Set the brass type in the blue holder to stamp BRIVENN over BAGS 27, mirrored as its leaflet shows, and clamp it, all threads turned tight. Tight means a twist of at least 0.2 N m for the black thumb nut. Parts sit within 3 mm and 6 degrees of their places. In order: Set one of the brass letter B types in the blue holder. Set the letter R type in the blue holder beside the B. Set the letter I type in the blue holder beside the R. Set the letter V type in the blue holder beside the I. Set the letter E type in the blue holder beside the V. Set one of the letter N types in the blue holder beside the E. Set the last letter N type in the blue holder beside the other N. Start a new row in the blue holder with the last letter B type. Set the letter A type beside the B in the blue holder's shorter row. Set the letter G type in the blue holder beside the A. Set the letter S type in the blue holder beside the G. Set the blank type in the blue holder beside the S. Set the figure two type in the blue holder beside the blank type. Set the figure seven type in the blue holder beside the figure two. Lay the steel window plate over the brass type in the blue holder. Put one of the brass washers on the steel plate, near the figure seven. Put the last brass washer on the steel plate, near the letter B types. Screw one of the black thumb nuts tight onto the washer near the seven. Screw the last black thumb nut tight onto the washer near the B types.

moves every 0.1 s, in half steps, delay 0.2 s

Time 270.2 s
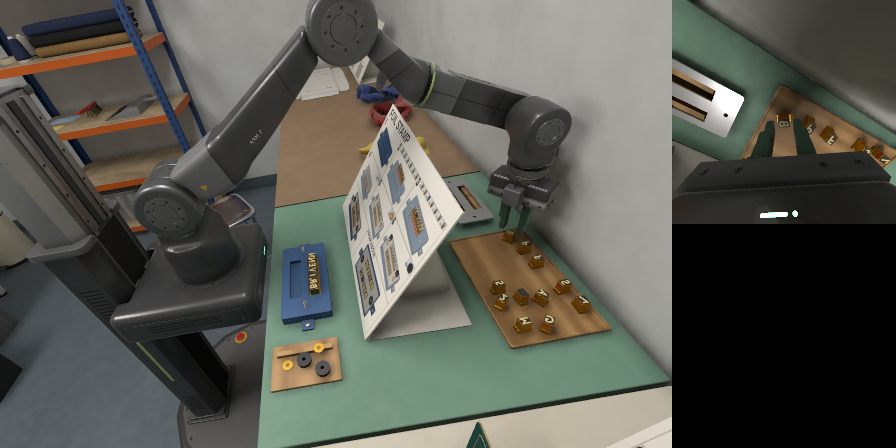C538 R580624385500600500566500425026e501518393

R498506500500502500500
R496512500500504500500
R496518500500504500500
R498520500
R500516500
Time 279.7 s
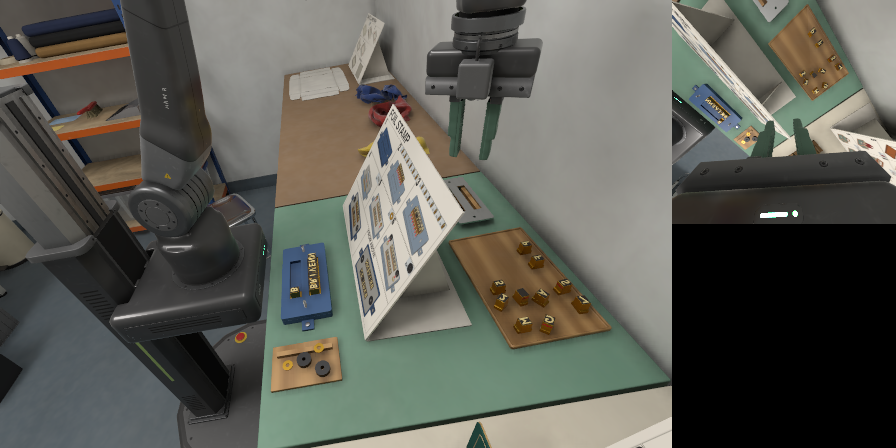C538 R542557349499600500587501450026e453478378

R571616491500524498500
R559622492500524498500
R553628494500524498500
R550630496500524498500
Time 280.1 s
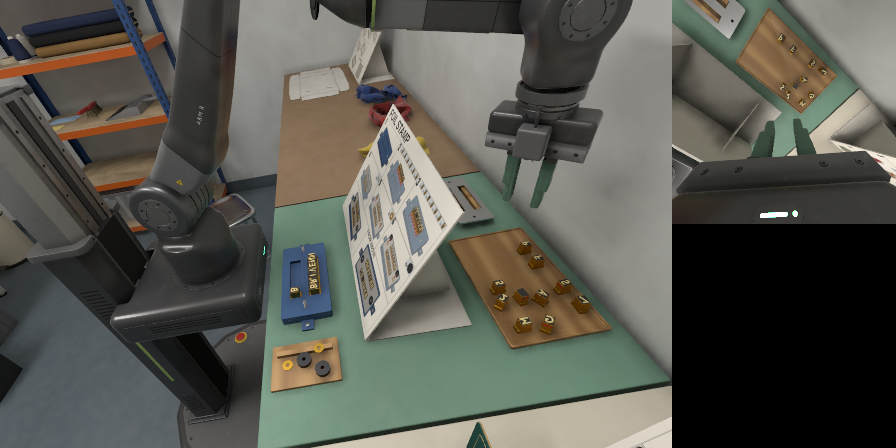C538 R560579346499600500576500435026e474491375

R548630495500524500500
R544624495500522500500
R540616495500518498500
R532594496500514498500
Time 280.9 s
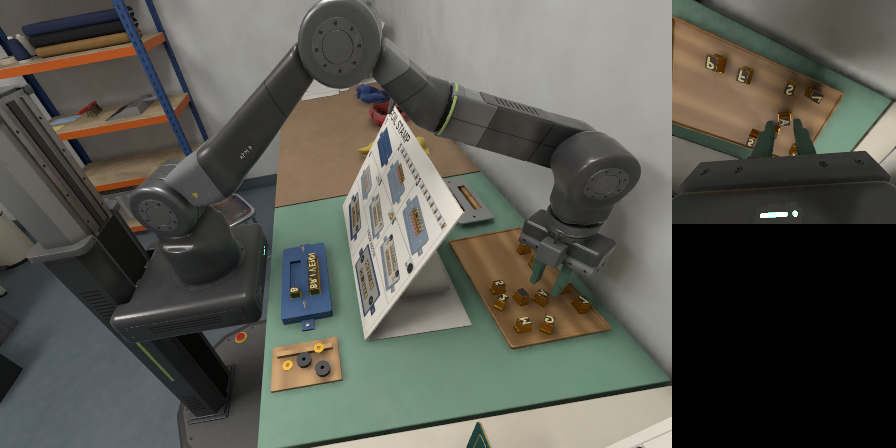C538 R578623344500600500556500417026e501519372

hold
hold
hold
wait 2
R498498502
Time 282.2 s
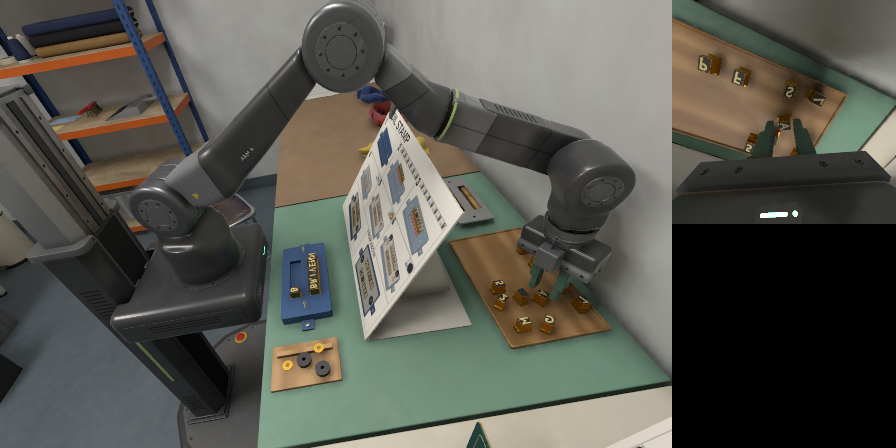C538 R578626344499600500555500416026e502521372

R498508500
R498502500
hold
R498498502500500500474
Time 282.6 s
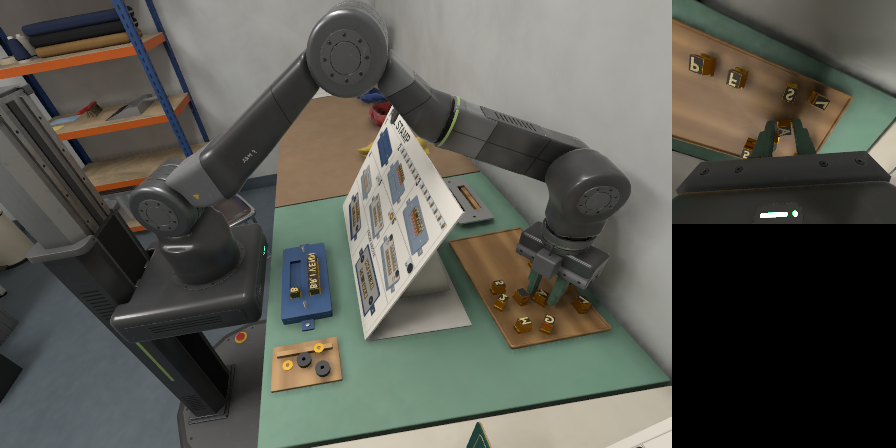C538 R578629344500600500555500416026e503522371

hold
hold
hold
hold
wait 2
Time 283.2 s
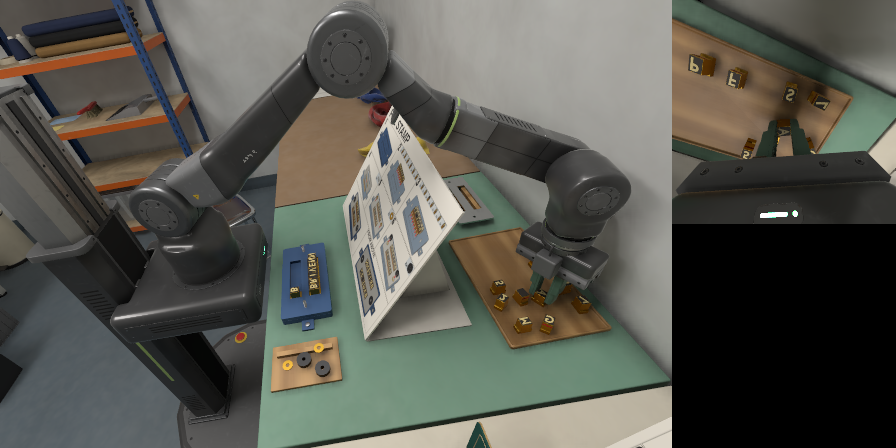C538 R578629344499600500555500416017e503522372

hold
R498482500
R496462500
R490430501
R480402505500498500500
R465382508500492500500
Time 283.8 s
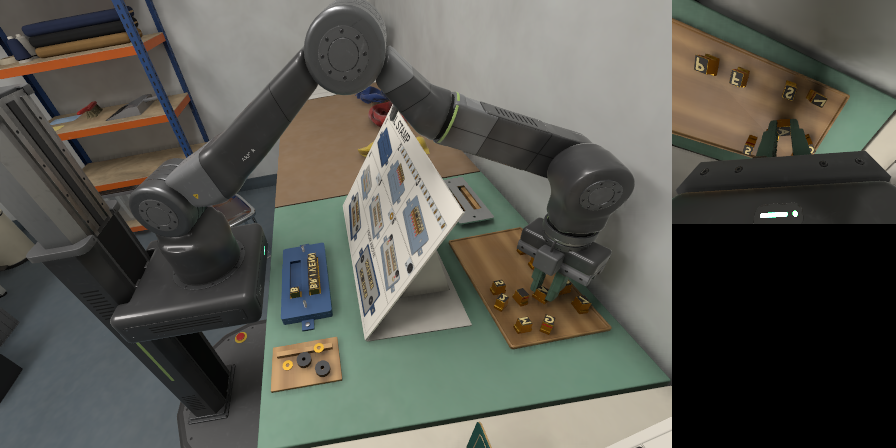C538 R577624344499600500555500416017e500518372

R453376511500486500500
R447376510500482500500
R445376510500478500500
R443378510500476502500
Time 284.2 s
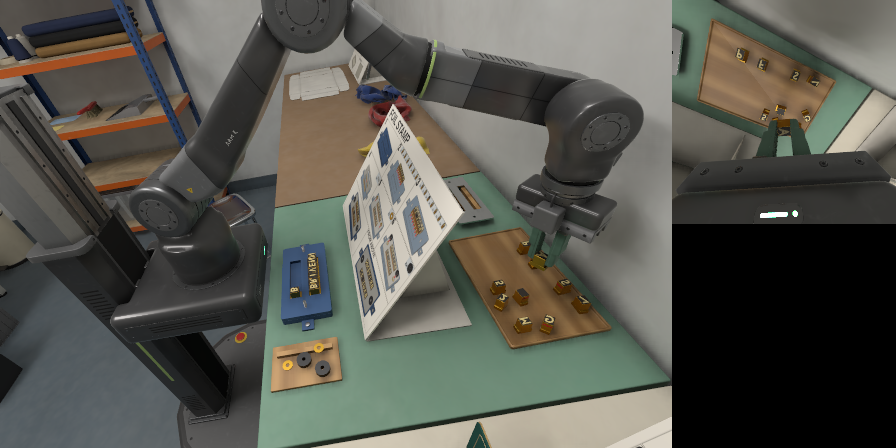C538 R571602345500600500560500420017e491505373

R439380512500476502500
R431384513500476500500
R421390515500474500500
R409406518500476502500
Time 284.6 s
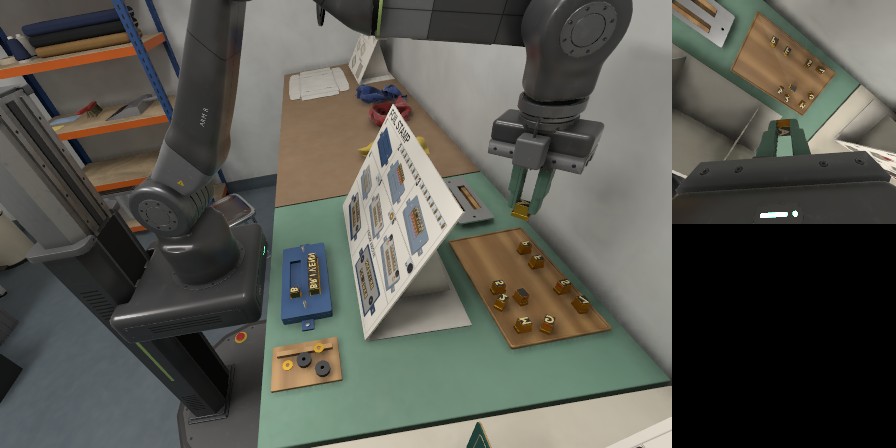C538 R559576347500600500572500431017e474490376

R396428521500476502500
R382466522500476502500
R374504521500476502500
R380540522500476500500
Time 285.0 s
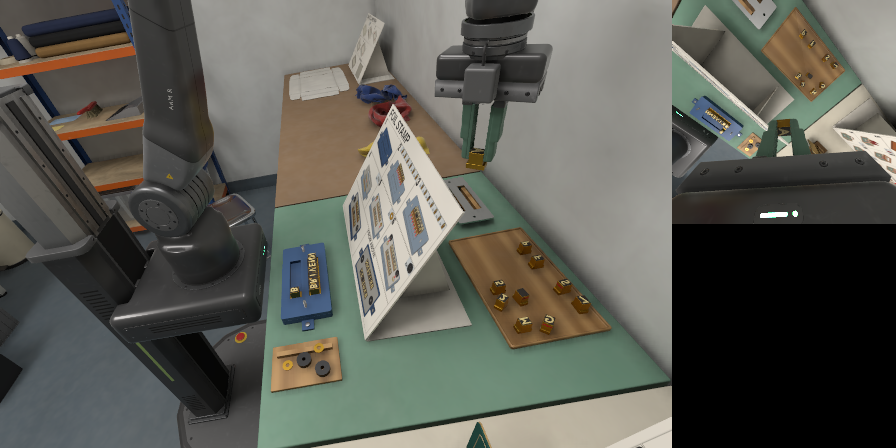C538 R540556351500600500584500445017e453478379

R388566520500476500500
R396582519500476502500
R405590517500476502500
R411596516500476500500
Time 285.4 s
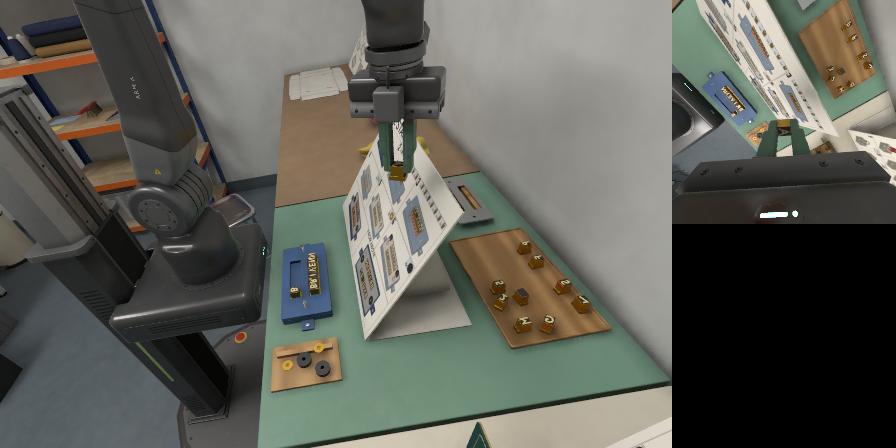C538 R511565356500600500593500464017e428471383

R415600514500476500500
R417602514500476500500
R419602514500476500500
R417600514500476500500
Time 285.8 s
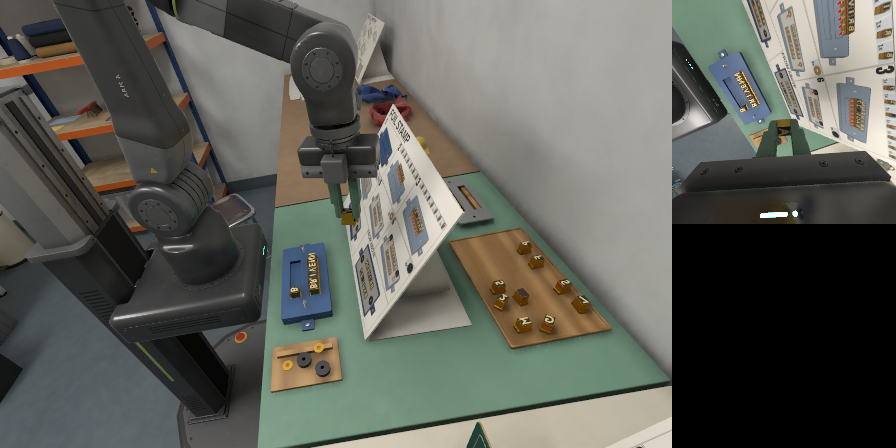C538 R492587359500600500598500482017e424470383

R415596514500476500500
R417588514500478500500
R425576513500480500500
R443554510500486500500
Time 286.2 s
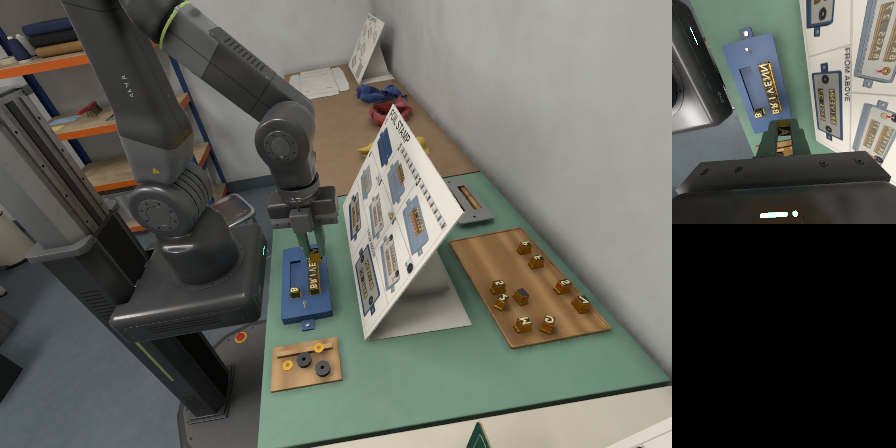C538 R476607362500600500600500498017e429471383

R463532507500492500500
R484514503
hold
hold
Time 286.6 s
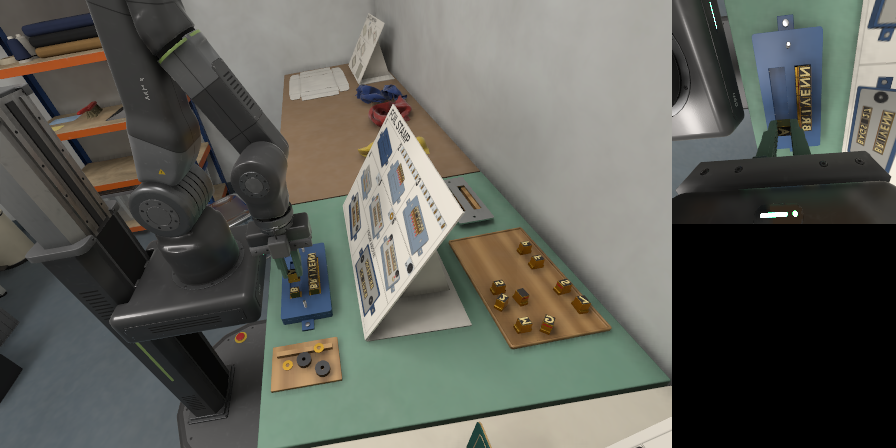C538 R462620364500600500600500509017e439473382

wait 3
R500500500
hold
hold
R500510498
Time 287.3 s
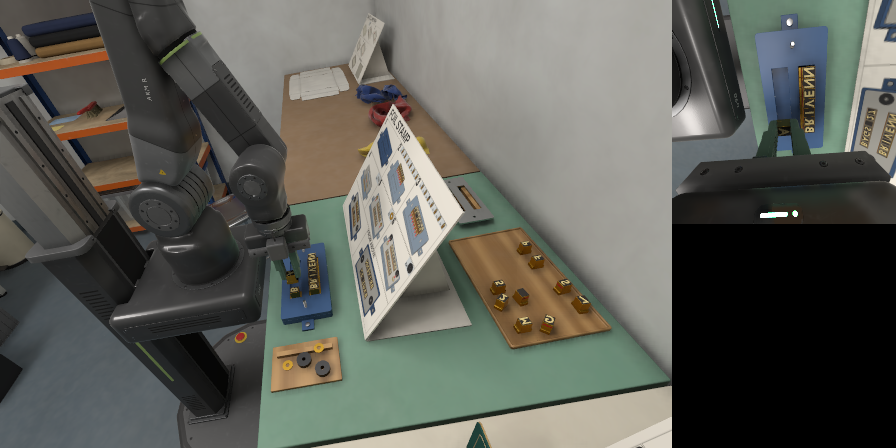C538 R463620364500600500600500509017e440473382

R500520498
R502522500
R500518500
R498516500
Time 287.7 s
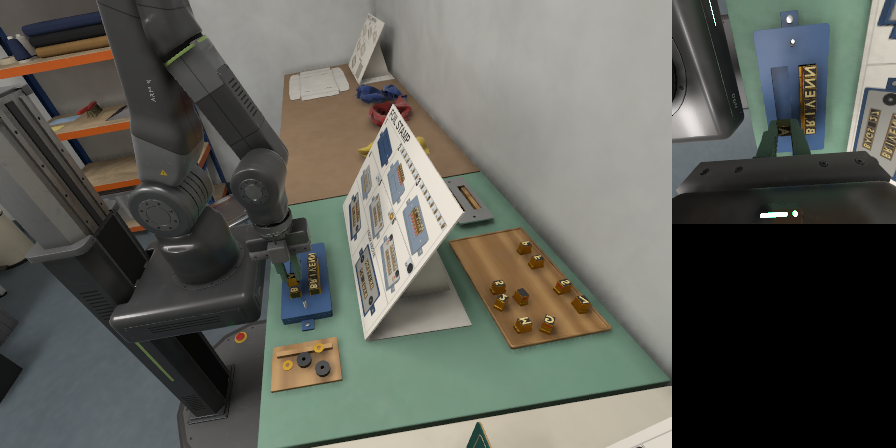C538 R463622364500600500600500509017e444475382

R500514500
R502512498
R502510496
R502506496
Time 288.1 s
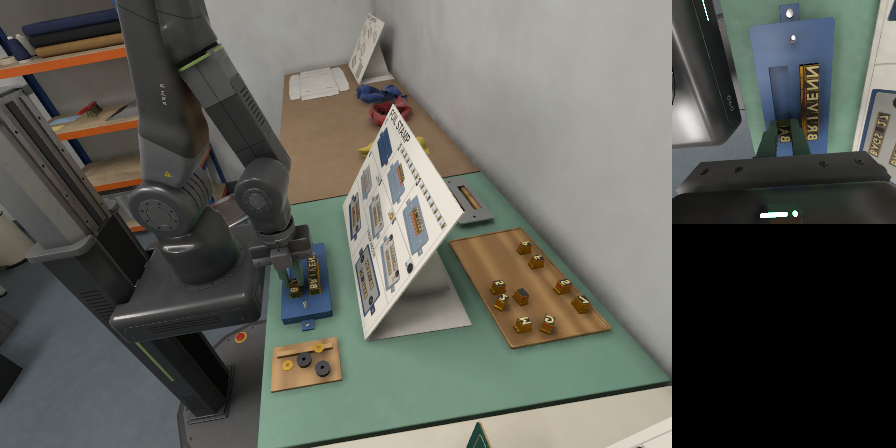C538 R463626364500600500600500509017e451477381

hold
hold
R502502498500500500510
R502502498500500500509
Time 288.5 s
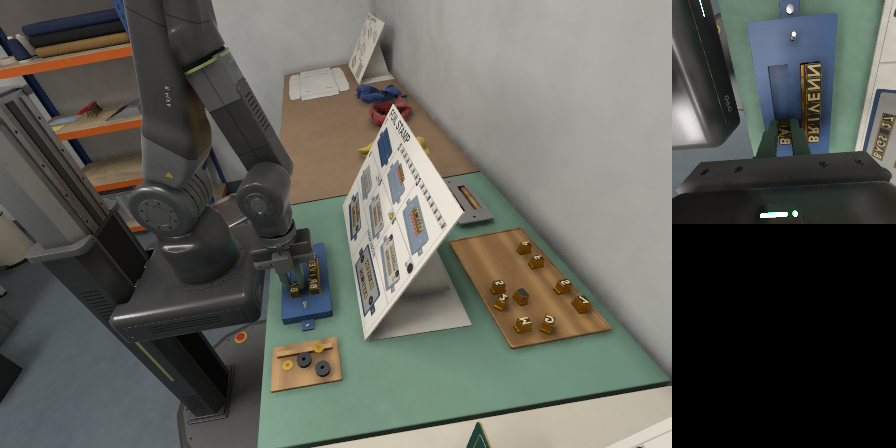C538 R463627363500600500600500509017e454478380

hold
hold
hold
hold
hold
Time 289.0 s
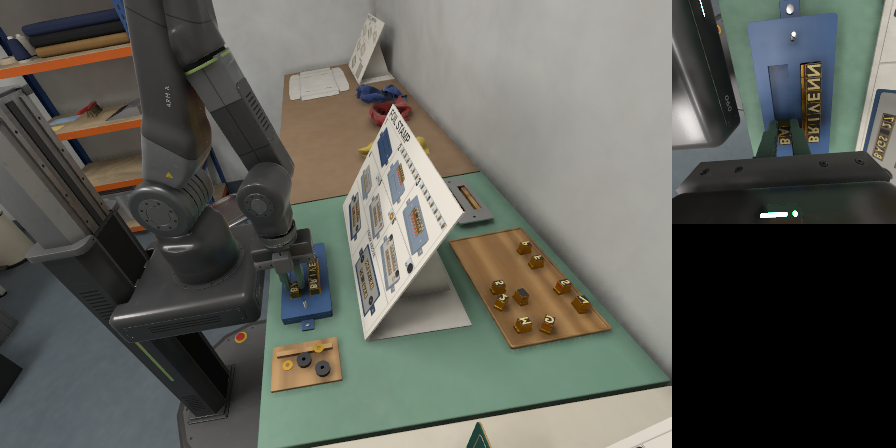C538 R463628363499600500600501509018e454479380

hold
R498496500
R498482500
R502464500
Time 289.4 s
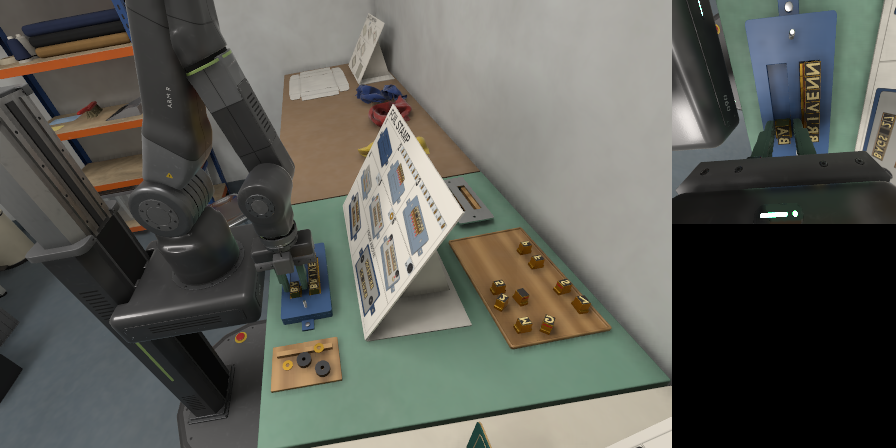C538 R463628363500600500600500509026e454479380

R518434495500504500500
R537408491500512500500
R555396484500526500500
R572396479500540500500
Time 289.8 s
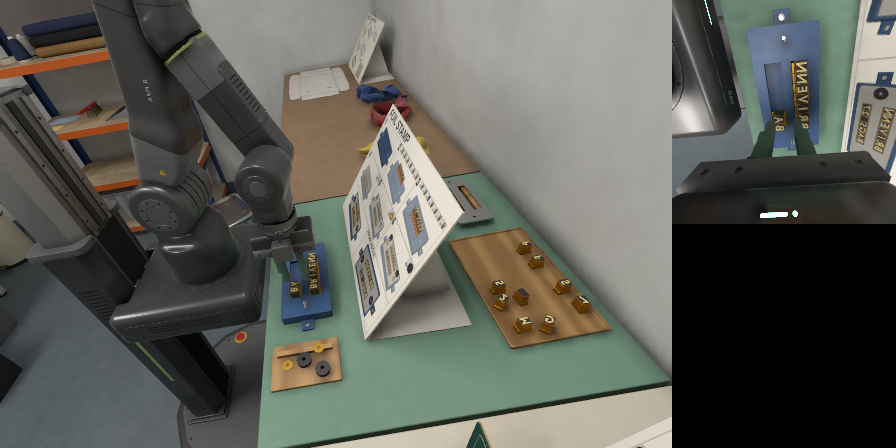C538 R466617362500600500600500507026e441474381

R582398476500552500500
R586400476500558500500
R590402474500560502500
R592404472500562502500
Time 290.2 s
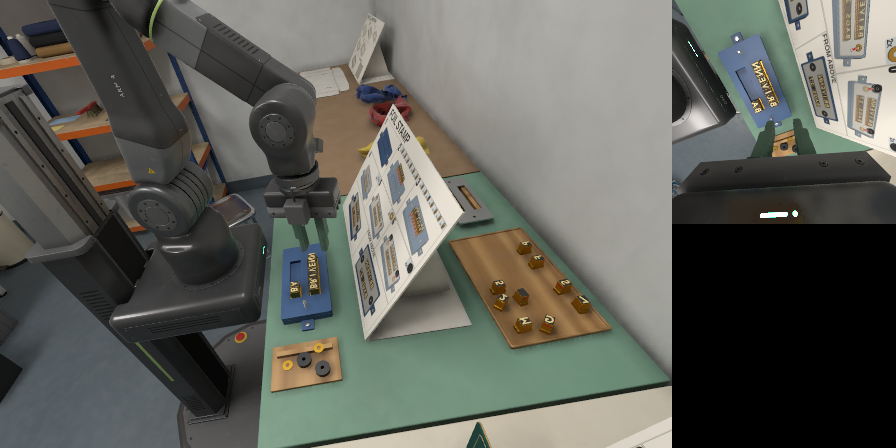C538 R482594358500600500597500475026e422470383

R594406472500562500500
R596408473500562500500
R600414473500562500500
R604420471500562500500
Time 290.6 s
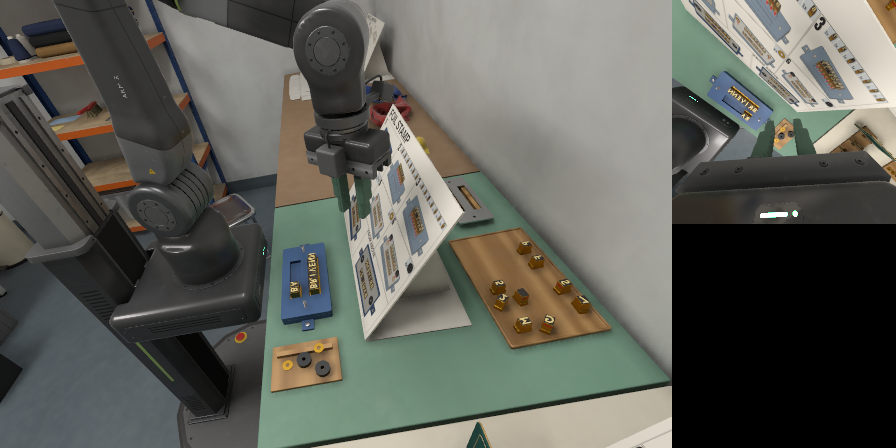C538 R501573352500600500576500435026e425471382

R611432468500562500500
R617448466500562500500
R623480466500562500500
R623516466500562500500
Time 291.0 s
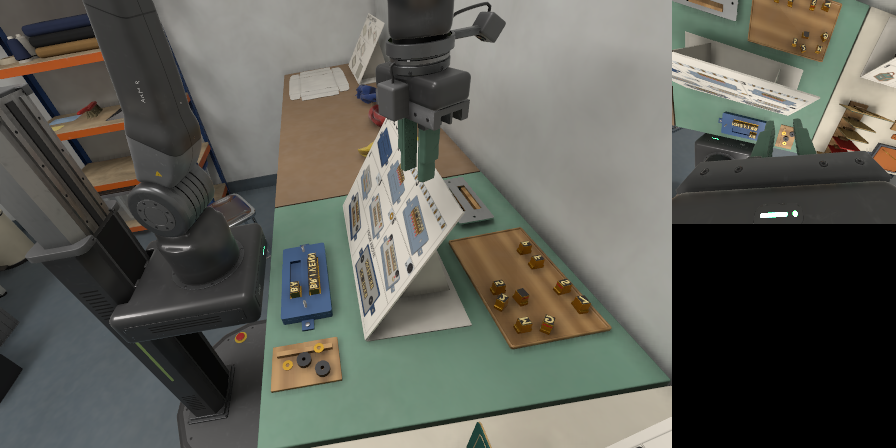C538 R524556345500600500538500408026e439473379

R611556468500560498500
R594586471500560498500
R578606477498562498500
R566618481498562498500
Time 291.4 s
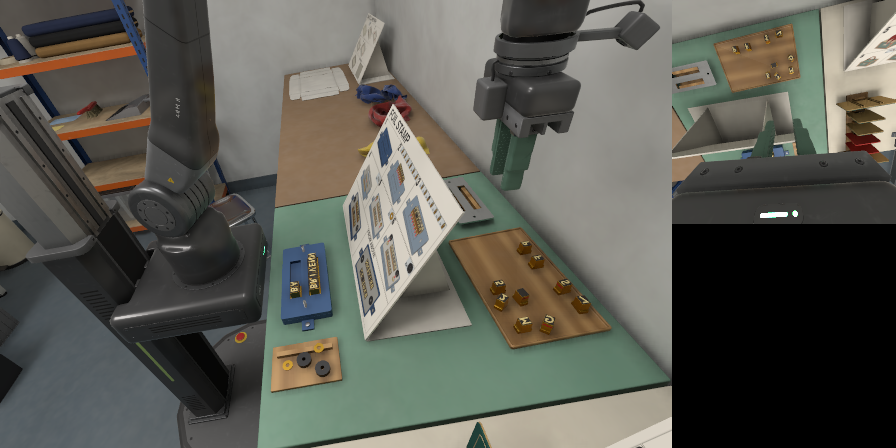C538 R549562338499600500493500400026e463484373

R555624484500556498500
R549628485500548498500
R543630489500534498500
R539630491500520498500
